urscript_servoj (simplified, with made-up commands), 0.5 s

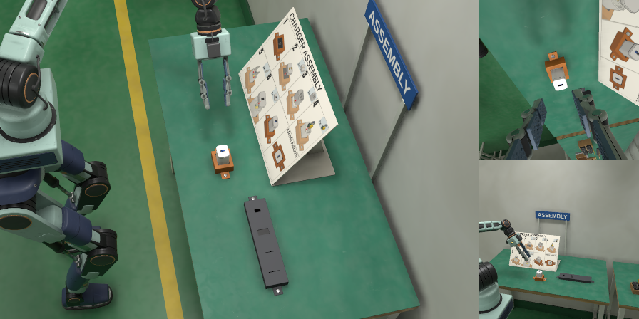R joints -64 72 -83 97 41 66 68, 526 -13 189, -1 -56 -83, 100 0 -1, 43. Torso joints 382. Base. Camera 311 -1009 1508, 15 51 -85, 97 -22 4
servoj([-1.1114, 1.2595, -1.4519, 1.6902, 0.7176, 1.1594, 1.1894])
rq_move(175)
set_torso([0.382])
set_base([0.000, 0.000, 0.0000])

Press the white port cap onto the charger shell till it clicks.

servoj([-1.1236, 1.2522, -1.4627, 1.6645, 0.7018, 1.1967, 1.2125])
set_base([0.000, 0.000, 0.0003])
